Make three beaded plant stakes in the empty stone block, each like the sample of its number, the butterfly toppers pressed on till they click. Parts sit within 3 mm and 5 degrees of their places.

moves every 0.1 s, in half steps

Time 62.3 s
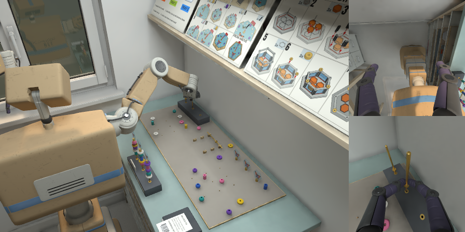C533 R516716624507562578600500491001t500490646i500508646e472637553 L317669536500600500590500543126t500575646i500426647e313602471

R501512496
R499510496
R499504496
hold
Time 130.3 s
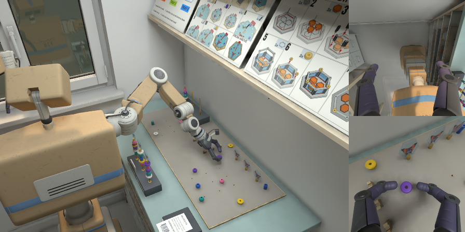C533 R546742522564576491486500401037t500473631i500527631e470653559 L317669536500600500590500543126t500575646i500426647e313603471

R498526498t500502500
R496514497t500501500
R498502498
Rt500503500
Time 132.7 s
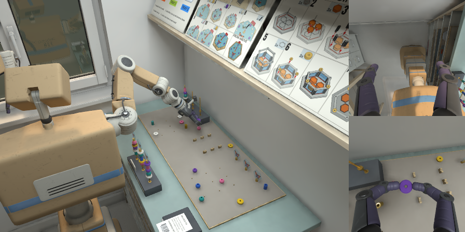C533 R521723574563576515524499403023t500478630i500518630e432635559 L317669536500600500590500543126t500575646i500426647e313602471

R456464590502480500500e472484487
R456464590500480500500
R457464588500480500500
R457464588502480500500
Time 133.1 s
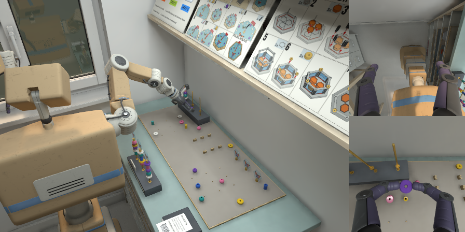C533 R512716595560576524538499407023t500478630i500518631e426633556 L317669536500600500590500543126t500575646i500426647e313602470

R454464590502480500500
R457464588502480500500e500498498
R459464588502480500500e508498501
R461466587500480500500e515504507
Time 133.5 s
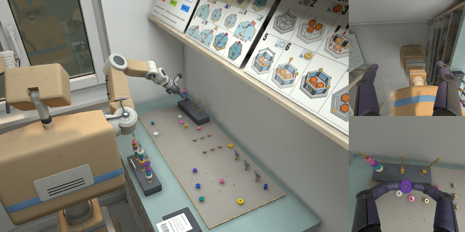C533 R503708615556576533551500414023t500478630i500518631e425632556 L317669536500600500590500543126t500575646i500426647e313602470

R467468584500480500500t500502500i500497499
R479472578502480500500
R495478568502480500500
R507484554502482500500t500501499i500498499
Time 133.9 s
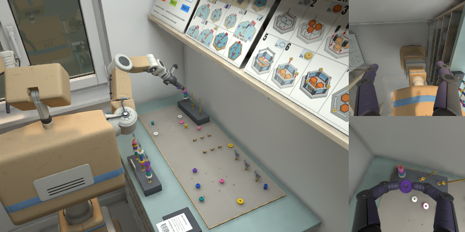C533 R498704631551577539562500421023t500478631i500518631e431634558 L317669536500600500590500543126t500575646i500426647e313602470

R513488533502486500500
R512494514502490500500
R507496505
R502496498
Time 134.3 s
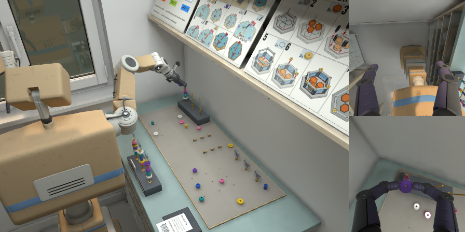C533 R500702639547576544569500427023t500478630i500518631e437636559 L317669536500600500590500543126t500575646i500426647e313602470

hold
hold
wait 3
R497496495
hold
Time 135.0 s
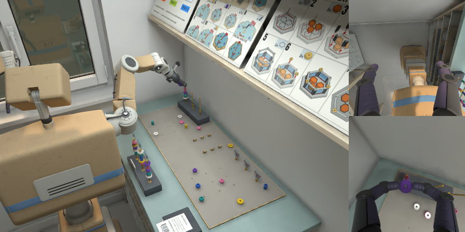C533 R500702638547576544569500427023t500478630i500518631e437636559 L317669536500600500590500543126t500575646i500426647e313602470

hold
hold
R515498509
R527502523
R527508523
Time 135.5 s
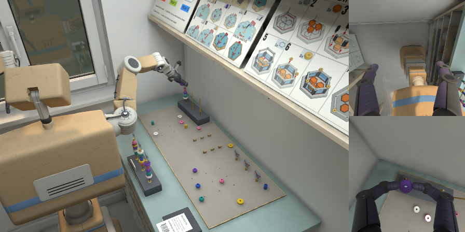C533 R503703641547576544569500427023t500478630i500518631e441638561 L316669536500600500590500543126t500575646i500426647e313602470

R518512513
R510516504
R502518498
R499520496t500502500i500498500
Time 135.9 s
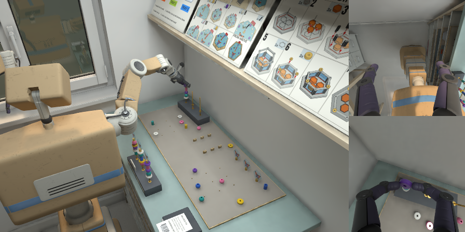C533 R506707644547576544569500427022t500478630i500517630e445643562 L317669536500600500590500543126t500575646i500426647e313602470

R499518496
Rt500501500
R501502496i500499500
Rt500501500i500502500
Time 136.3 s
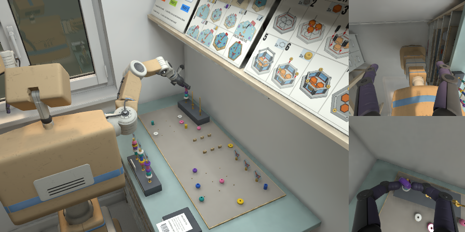C533 R506710644547576544569500427019t500479630i500515630e445644563 L317669536500600500590500543126t500575646i500426647e313602470

hold
Rt500501500i500503500
Rt500501500
hold
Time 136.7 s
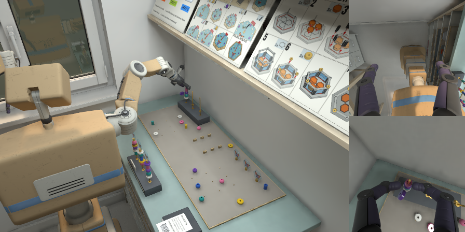C533 R506710644547576544569500427021t500480630i500518630e445644563 L317669536500600500590500543126t500575646i500426647e313602470

hold
hold
hold
R488494486t500488500i500512500
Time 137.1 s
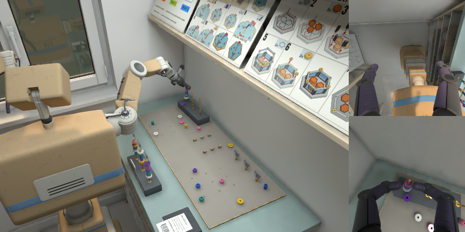C533 R506710644547576544569500427021t500481630i500519630e445644563 L317669536500600500590500543126t500575646i500426647e313602470

R478496476t500486501i500513500
R472506475503500496500
R477522478505500493500
R488544486510502490500
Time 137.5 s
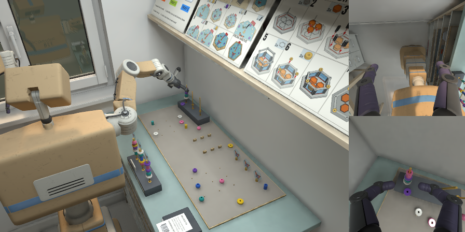C533 R501713640549574546569500427047t500467631i500531631e436643562 L316669536500600500590500543126t500575646i500426647e313602470

R499562496512502488500t500500499i500501500e474550510
R504564501510500490500
R504554501508500491500
R500536498505500495500
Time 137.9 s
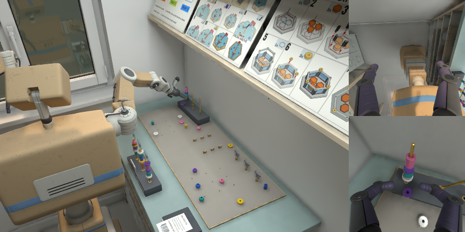C533 R502726640555567551568500427048t500467630i500532631e432654564 L317669536500600500590500543126t500575646i500426647e313602470

R496522497
R498508498
hold
R499496496
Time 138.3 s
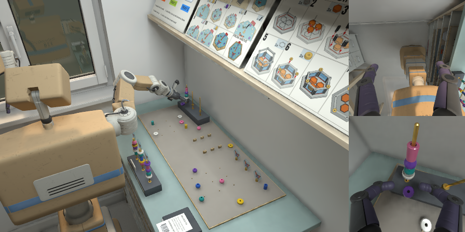C533 R502730640555566551568500427048t500467630i500532631e431657564 L317669536500600500590500543126t500575646i500426647e313602470

hold
hold
hold
R500510490t500511500i500488500
R498526486
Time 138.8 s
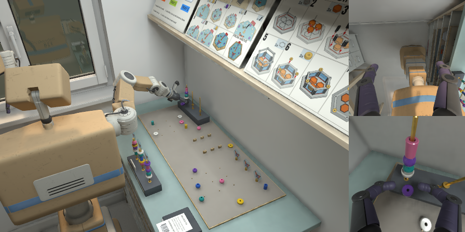C533 R502732639555566551568500427037t500473630i500527631e431657564 L317669536500600500590500543126t500575646i500426647e313602470

R498530487t500507500i500489500
R499526492t500503500
R499514494
Rt500502500
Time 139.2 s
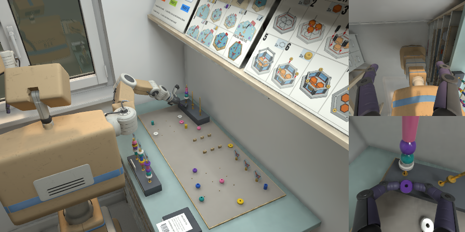C533 R502736638555566551568500427025t500478630i500520631e431661565 L317669536500600500590500543126t500575646i500426647e313602470

R499500496t500499500
Rt500505497i500488494
Rt500513492i500477486
Rt500516491i500475484
Rt500512494i500480489
